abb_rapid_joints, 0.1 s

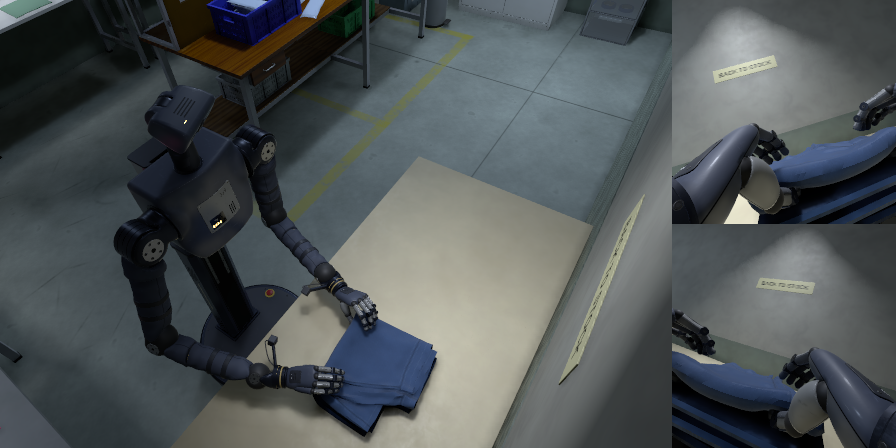R joints 6 23 -21 86 -34 15 75, 593 -129 886, 62 57 -54, 61 7 79, 44, tips 15 17 124, 21 76 125, 4 76 125, -13 77 122, -28 79 109. L joints -2 0 -17 91 -5 3 23, 576 38 886, 73 -42 -53, -61 -7 -79, 44, tips 15 -17 125, 21 -76 125, 4 -76 125, -13 -77 122, -27 -79 109. Torso joints 755. Base. Camera 937 -470 2147, -41 49 -77, 82 57 -7
T_ROB_R: MoveAbsJ [6.0,22.5,-20.6,86.4,-34.2,14.6,75.0], vmax, fine, tool0;
T_ROB_R: g_MoveTo 44.0;
T_ROB_R: Set_thumb [14.6,16.9,124.1];
T_ROB_R: Set_index [20.9,75.9,125.1];
T_ROB_R: Set_middle [4.0,75.9,125.0];
T_ROB_R: Set_ring [-12.5,76.8,121.8];
T_ROB_R: Set_little [-27.7,78.6,109.5];
T_ROB_L: MoveAbsJ [-2.0,-0.2,-17.1,91.4,-5.3,3.3,22.6], vmax, fine, tool0;
T_ROB_L: g_MoveTo 44.4;
T_ROB_L: Set_thumb [15.3,-16.5,124.7];
T_ROB_L: Set_index [20.8,-75.9,125.3];
T_ROB_L: Set_middle [3.6,-76.0,125.3];
T_ROB_L: Set_ring [-12.8,-76.7,121.6];
T_ROB_L: Set_little [-27.2,-79.0,108.9];
Set_torso [755.3];
Set_base [0.0,0.0,0.0];

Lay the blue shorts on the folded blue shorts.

T_ROB_R: MoveAbsJ [6.0,22.6,-20.6,86.5,-34.2,14.6,75.1], vmax, fine, tool0;
T_ROB_R: g_MoveTo 45.1;
T_ROB_R: Set_thumb [14.6,15.9,124.1];
T_ROB_R: Set_index [20.9,77.4,125.1];
T_ROB_R: Set_middle [4.0,77.5,125.0];
T_ROB_R: Set_ring [-12.5,77.3,121.8];
T_ROB_R: Set_little [-27.7,80.5,109.5];
T_ROB_L: MoveAbsJ [-2.0,-0.1,-17.1,91.6,-5.3,3.2,22.7], vmax, fine, tool0;
T_ROB_L: g_MoveTo 43.7;
T_ROB_L: Set_thumb [15.3,-17.2,124.8];
T_ROB_L: Set_index [20.7,-77.4,125.3];
T_ROB_L: Set_middle [3.7,-77.6,125.2];
T_ROB_L: Set_ring [-12.8,-78.2,121.6];
T_ROB_L: Set_little [-27.2,-80.5,108.9];
